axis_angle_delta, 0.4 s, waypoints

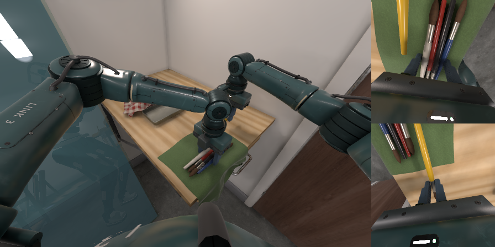R 586 -96 877, 0 0 -100, 63 77 0, 12. L 419 -24 833, 0 0 -100, -64 -76 0, 57. Base. Head 8 42. Camera 112 11 1248, 74 10 -67, 14 -99 0

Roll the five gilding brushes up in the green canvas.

right position: 0.0 0.0 0.0; gripper: 0.9
left position: 1.4 1.7 -0.2; rotation: 0.90 0.31 0.31 0.2
base: 0.0 0.0 0.0
